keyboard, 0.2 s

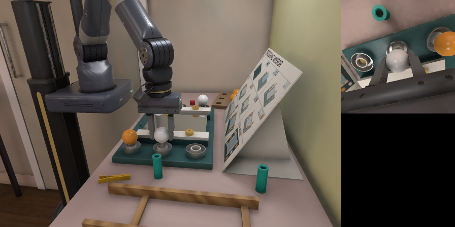R -39 297 579, 0 100 0, -98 0 19, 41. Base. Camera 375, -2 37 93, 100 5 0

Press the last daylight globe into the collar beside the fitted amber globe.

> f9 x9
